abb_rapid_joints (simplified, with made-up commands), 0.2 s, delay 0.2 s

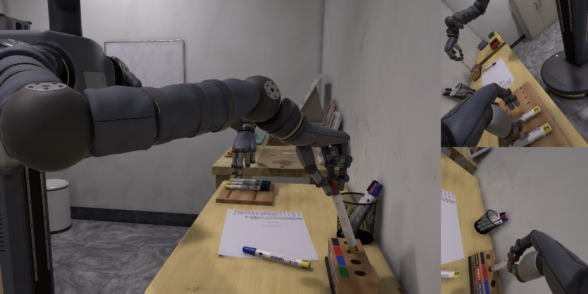R joints 70 55 -71 105 55 -46 13, 628 -205 176, 36 -4 -93, 74 62 26, 6, tips 15 36 124, 24 55 125, 6 57 125, -10 43 56, -22 42 51. L joints 30 58 -27 95 99 -90 -75, 450 320 73, 0 0 -100, 11 99 0, 28, tips 15 -26 124, 24 -69 125, 6 -69 125, -10 -40 66, -22 -39 60. Torso joints 626. Base. Camera 473 -866 354, -7 98 -16, 100 7 0
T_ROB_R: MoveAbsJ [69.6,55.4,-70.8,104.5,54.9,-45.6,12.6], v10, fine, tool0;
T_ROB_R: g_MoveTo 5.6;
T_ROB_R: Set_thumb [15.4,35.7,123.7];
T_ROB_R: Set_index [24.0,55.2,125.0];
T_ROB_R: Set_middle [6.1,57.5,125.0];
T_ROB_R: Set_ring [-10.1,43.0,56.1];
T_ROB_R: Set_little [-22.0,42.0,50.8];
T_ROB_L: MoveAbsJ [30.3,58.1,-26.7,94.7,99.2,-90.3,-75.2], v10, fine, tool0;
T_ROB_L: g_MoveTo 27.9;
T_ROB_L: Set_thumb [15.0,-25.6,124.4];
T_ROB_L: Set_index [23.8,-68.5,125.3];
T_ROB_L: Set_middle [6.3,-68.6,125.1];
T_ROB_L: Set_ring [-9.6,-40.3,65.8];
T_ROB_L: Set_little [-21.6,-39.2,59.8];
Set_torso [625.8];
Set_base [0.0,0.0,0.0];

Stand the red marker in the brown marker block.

T_ROB_R: MoveAbsJ [75.8,48.5,-74.1,97.0,60.6,-54.9,8.9], v150, fine, tool0;
T_ROB_R: g_MoveTo 0.0;
T_ROB_R: Set_thumb [15.3,46.0,120.5];
T_ROB_R: Set_index [23.0,50.9,123.6];
T_ROB_R: Set_middle [5.7,49.8,121.3];
T_ROB_R: Set_ring [-10.6,42.5,55.8];
T_ROB_R: Set_little [-21.6,42.0,50.6];
T_ROB_L: MoveAbsJ [30.4,58.0,-26.7,94.7,99.2,-90.3,-75.2], v10, fine, tool0;
T_ROB_L: g_MoveTo 28.0;
T_ROB_L: Set_thumb [15.0,-25.1,124.4];
T_ROB_L: Set_index [23.8,-69.1,125.1];
T_ROB_L: Set_middle [7.1,-69.0,125.0];
T_ROB_L: Set_ring [-9.6,-40.8,65.4];
T_ROB_L: Set_little [-21.5,-39.3,59.9];
